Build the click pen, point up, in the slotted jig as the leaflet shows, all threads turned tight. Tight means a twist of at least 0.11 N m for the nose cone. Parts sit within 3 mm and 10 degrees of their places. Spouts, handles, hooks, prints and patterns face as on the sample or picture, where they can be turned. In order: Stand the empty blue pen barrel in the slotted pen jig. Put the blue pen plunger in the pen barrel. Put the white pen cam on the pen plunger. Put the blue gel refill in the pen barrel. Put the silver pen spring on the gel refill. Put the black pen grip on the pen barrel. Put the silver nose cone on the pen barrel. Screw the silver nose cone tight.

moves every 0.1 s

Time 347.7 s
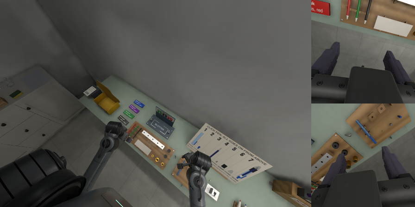C560 R550696253494600493544496410069e538652169 L443691294500600500584500446094e413643210

R501549495495475508460
R501548494495476509500
R500544495496478509500
R500534497497483507500
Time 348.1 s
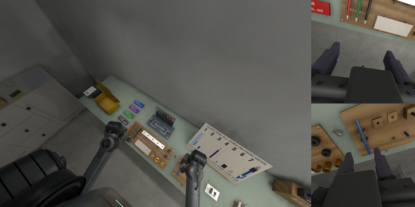C560 R550717251485597481573498432037e530653176 L443691294500600500584500446094e413643210

R501523498498489504500
R501512498499494502500
hold
hold
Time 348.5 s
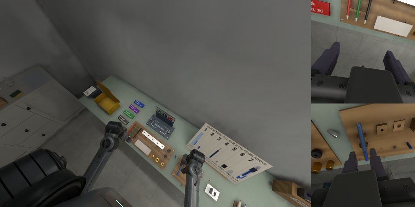C560 R550723250483596478580500441029e529653179 L443691294500600500584500446094e413643210

hold
R499506498497500502500
R498513496493500505500
R497517495491500507500
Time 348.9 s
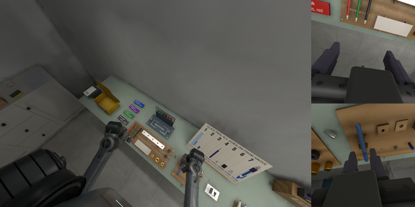C560 R550727249479593471580500440029e530652182 L443691294500600500584500446094e413643210

R497518494491500506500
R497515495494500504500
R498511497
R499507499
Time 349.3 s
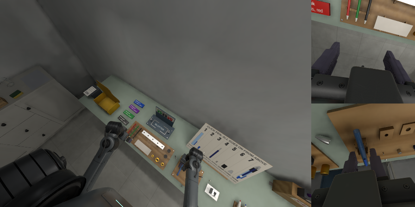C560 R549733247474590464580500441029e531652188 L443691294500600500584500446094e413643210

R499504500
R500502500
R500502500
hold
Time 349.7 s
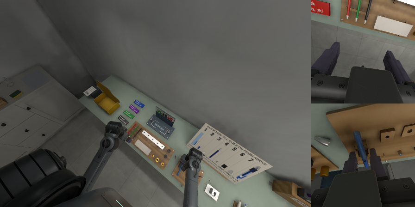C560 R548734247474590465580500440029e531652189 L443691294500600500584500446094e413643210

hold
R500500500500500500480
hold
hold
hold
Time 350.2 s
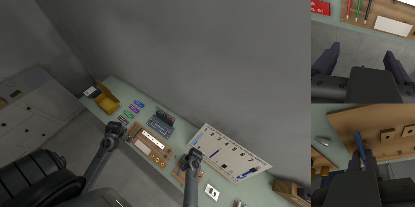C560 R548734247474590465580500440012e531652189 L443691294500600500584500446094e413643210

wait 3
R500500500500500500497
hold
hold
R500490500
R501481499501500499500
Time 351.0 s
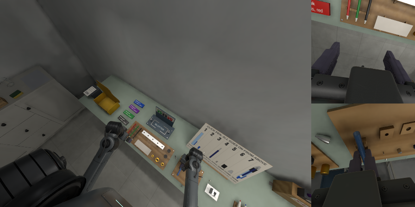C560 R549731247474590465580500440011e531652188 L443691294500600500584500446094e413643210

R506475496504500496500
R512474491508501493500
R520476485513501488500
R526478482516501484500
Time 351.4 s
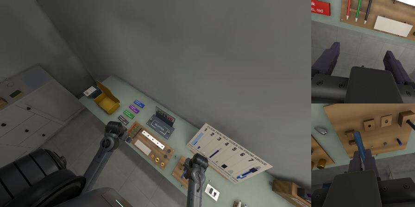C560 R555721242487597480580498439011e530653174 L443691294500600500584500446094e413643210

R528478480518501483500
R528479481519501483500
R528481481520501482500
R529483480520502482500
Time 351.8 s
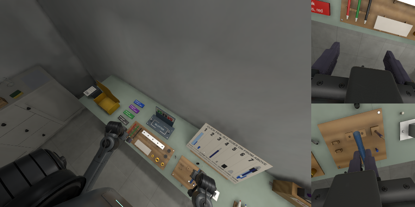C560 R567712234513599509577495437011e531647148 L443691294500600500584500446094e413643210

R529485480520502483500
R529488480519501484500
R530492479519501483500
R531496478520501483500
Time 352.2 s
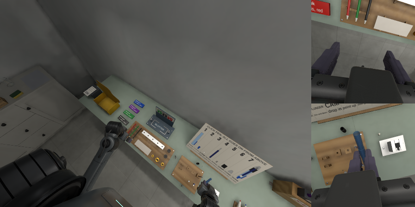C560 R580707225537586536575495434011e528636127 L443691294500600500584500446094e413643210

R531499477521501483500
R531501477521501483500
R530504476520500484500
R529505476520500485500
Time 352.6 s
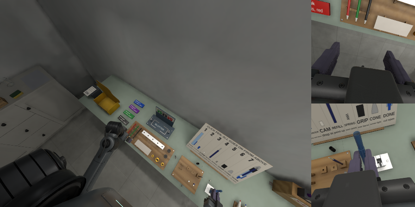C560 R594708215555560558574498432011e527627117 L443691294500600500584500446094e413643210

R524504480517500487500
R517502486512500490500
R509501493506500495500
hold
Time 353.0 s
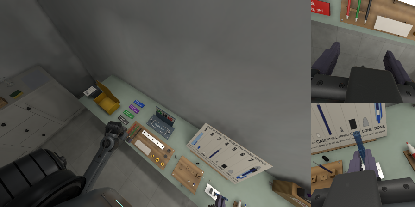C560 R600709210561544566574500432011e527627117 L443691294500600500584500446094e413643210

hold
R500500501500501500500
hold
R499501500500500500500
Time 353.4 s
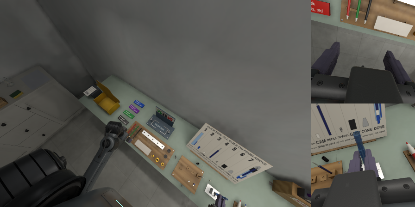C560 R600709210561544566573500432011e527627117 L443691294500600500584500446094e413643210

R499505500500499500500
R499510500500498500500
R500511500
R501510500
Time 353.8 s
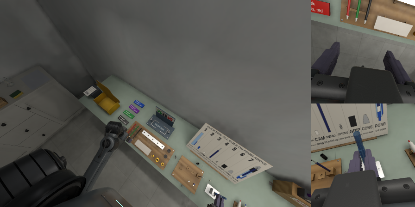C560 R600713210560544567574500433011e528628118 L443691294500600500584500446094e413643210

R500510500
R499511500
R500512500
R500513500
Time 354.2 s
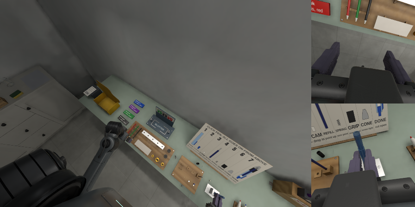C560 R600718210560544567574500433011e528631121 L443691294500600500584500446094e413643210

R500510500
R500506500
R500504500
hold
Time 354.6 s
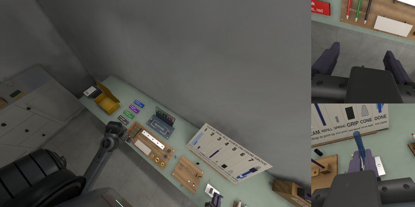C560 R600720210560544567574500433011e528632122 L443691294500600500584500446094e413643210

hold
hold
R500500500500500500515
hold
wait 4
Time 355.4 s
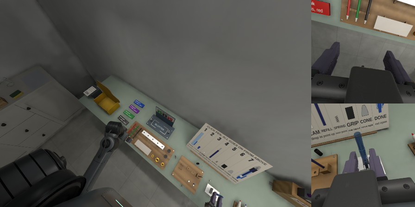C560 R600720210560544567574500433026e528632122 L443691294500600500584500446094e413643210

hold
hold
hold
hold
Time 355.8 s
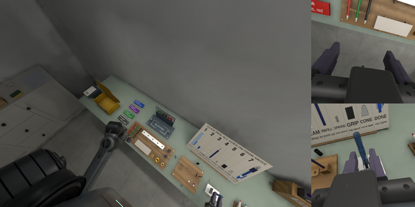C560 R600720210560544567574500433026e528632122 L443691294500600500584500446094e413643210

hold
hold
hold
hold
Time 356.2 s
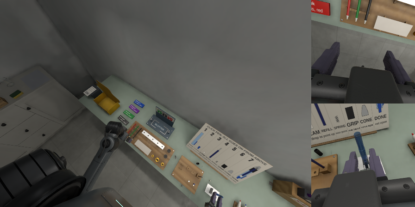C560 R600720210560544567574500433026e528632122 L443691294500600500584500446094e413643210

hold
hold
hold
R495496494
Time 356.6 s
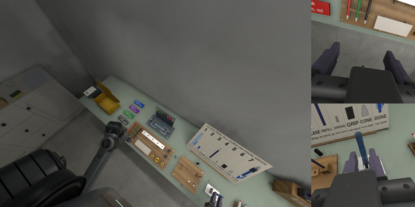C560 R600720210560544567574500433026e528632122 L443691294500600500584500446094e413643210

R489493489
R483493489496500503500
R480496494492499506494
R480501503487499510500
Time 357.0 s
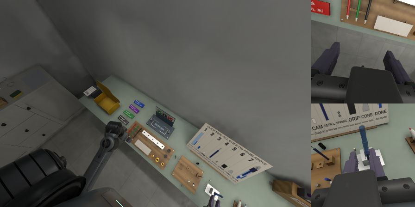C560 R593718206558550564575499433026e525627117 L443691294500600500584500446094e413643210

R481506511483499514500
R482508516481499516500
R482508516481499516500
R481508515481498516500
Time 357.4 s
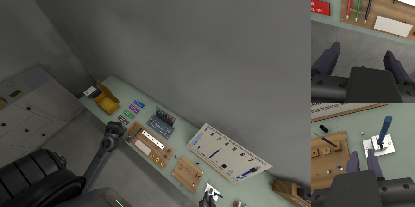C560 R585721212543577547576498435020e528628118 L443691294500600500584500446094e413643210

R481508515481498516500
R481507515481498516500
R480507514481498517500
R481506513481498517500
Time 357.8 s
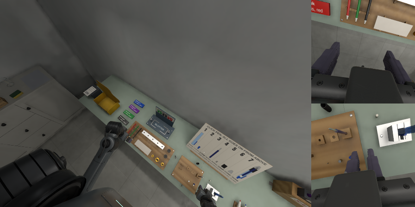C560 R576724218521595524578498438020e533637128 L443692294500600500584500446094e413643210

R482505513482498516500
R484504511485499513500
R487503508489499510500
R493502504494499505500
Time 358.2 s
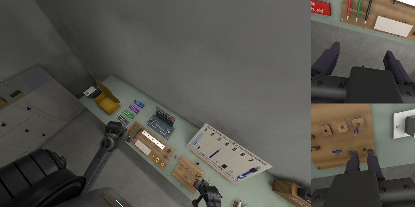C560 R570725223502600502580500440020e525647148 L443691294500600500584500446094e413643210

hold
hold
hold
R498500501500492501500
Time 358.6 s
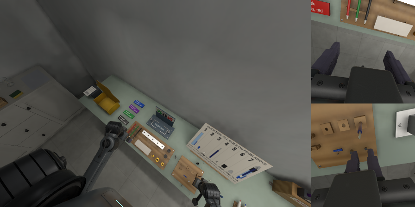C560 R569725223501600500580500440020e525648150 L443691294500600500584500446094e413643210

R495501503500482500500
R493502505500471500500
R491502506500463500500
R490502508500460500500
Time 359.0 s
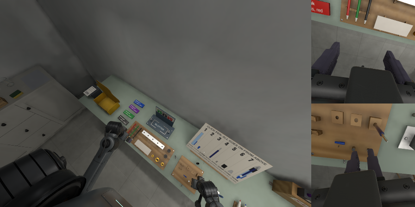C560 R566726225500600500597500477020e531648149 L443691294500600500584500446094e413643210

R489502507500459500500
R490502507500459500500
R489502508500459500500
R490502508500459500500
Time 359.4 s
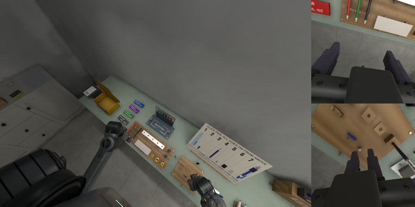C560 R562727228501600500592499539020e543647149 L443691294500600500584500446094e413643210

R490502507500461501500
R492501505499469501500
R494501504500478500500
R497501502500488500500
